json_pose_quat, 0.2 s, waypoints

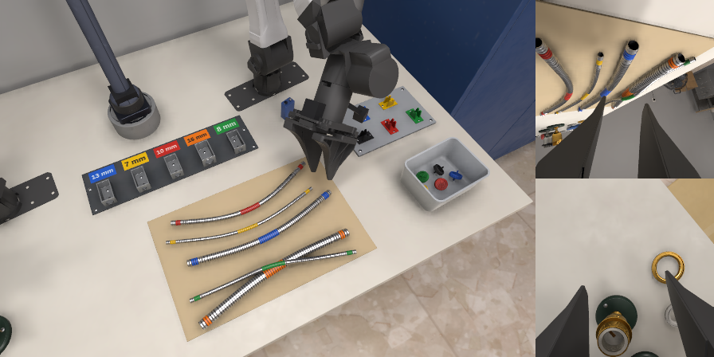R 356 -332 127, 29 27 -92, 80 -59 8, 75. L 350 240 69, 42 -61 -67, 90 23 36, 36. Camera 600 -25 637, -44 26 -86, 53 85 -1
{"right": {"position": [0.356, -0.332, 0.127], "rotation": [0.054, -0.870, -0.449, -0.197], "gripper": 0.075}, "left": {"position": [0.350, 0.240, 0.069], "rotation": [0.396, 0.613, 0.677, -0.093], "gripper": 0.036}}

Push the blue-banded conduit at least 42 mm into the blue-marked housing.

{"left": {"position": [0.351, 0.235, 0.062], "rotation": [0.390, 0.648, 0.650, -0.079]}}
